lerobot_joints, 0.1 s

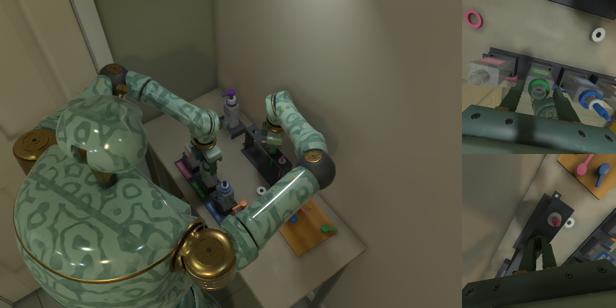R joints 98 21 -110 72 -106 85 -87, 558 -137 965, 0 1 -100, -93 -36 -1, 11. L joints 89 15 -101 103 110 -95 94, 397 15 951, 0 0 -100, -40 -92 0, 55. Torso joints 374. Base. Camera -161 -427 2025, 48 31 -82, 53 -85 -1
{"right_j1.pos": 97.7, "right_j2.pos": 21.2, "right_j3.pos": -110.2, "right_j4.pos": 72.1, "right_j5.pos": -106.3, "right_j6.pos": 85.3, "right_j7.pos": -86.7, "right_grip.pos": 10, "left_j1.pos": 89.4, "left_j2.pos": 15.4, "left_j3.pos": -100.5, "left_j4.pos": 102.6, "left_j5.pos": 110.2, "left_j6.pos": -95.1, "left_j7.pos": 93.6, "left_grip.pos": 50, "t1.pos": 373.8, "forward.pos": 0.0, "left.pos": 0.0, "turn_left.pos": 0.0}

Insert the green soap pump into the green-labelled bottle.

{"right_j1.pos": 98.4, "right_j2.pos": 21.3, "right_j3.pos": -110.1, "right_j4.pos": 72.5, "right_j5.pos": -106.1, "right_j6.pos": 85.9, "right_j7.pos": -86.9, "right_grip.pos": 7, "left_j1.pos": 90.2, "left_j2.pos": 15.6, "left_j3.pos": -100.5, "left_j4.pos": 102.9, "left_j5.pos": 111.1, "left_j6.pos": -95.3, "left_j7.pos": 94.6, "left_grip.pos": 50, "t1.pos": 373.8, "forward.pos": 0.0, "left.pos": 0.1, "turn_left.pos": 0.0}
